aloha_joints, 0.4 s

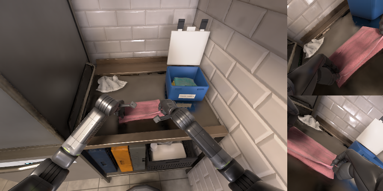R joints 13 26 -29 109 4 -57 36, 499 -156 892, 30 10 -95, 95 7 31, 0, tips 15 50 120, 24 55 126, 3 53 125, -13 50 122, -28 52 109. L joints 31 15 -39 97 14 -83 37, 496 71 889, -7 -5 -100, -99 9 7, 0, tips 16 -38 125, 22 -54 127, 4 -51 125, -13 -49 122, -28 -51 109. Torso joints 382. Base. Head -6 46. Camera 72 -9 1476, 69 -7 -72, -10 -100 0
[0.545, 0.258, -0.686, 1.691, 0.251, -1.443, 0.640, 0.00, 0.016, -0.038, 0.125, 0.022, -0.054, 0.127, 0.004, -0.051, 0.125, -0.013, -0.049, 0.122, -0.028, -0.051, 0.109, 0.226, 0.450, -0.499, 1.904, 0.066, -0.997, 0.627, 0.00, 0.015, 0.050, 0.120, 0.024, 0.055, 0.126, 0.003, 0.053, 0.125, -0.013, 0.050, 0.122, -0.028, 0.052, 0.109, 0.382, 0.000, 0.000, 0.000, -0.098, 0.798]

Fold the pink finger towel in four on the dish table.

[0.546, 0.260, -0.683, 1.696, 0.254, -1.448, 0.639, 0.23, 0.015, -0.029, 0.123, 0.021, -0.065, 0.124, 0.005, -0.065, 0.125, -0.013, -0.063, 0.121, -0.028, -0.065, 0.109, 0.227, 0.451, -0.497, 1.909, 0.069, -1.002, 0.626, 0.26, 0.015, 0.025, 0.125, 0.020, 0.065, 0.125, 0.005, 0.067, 0.125, -0.013, 0.064, 0.122, -0.028, 0.066, 0.110, 0.382, 0.000, 0.000, 0.000, -0.097, 0.799]
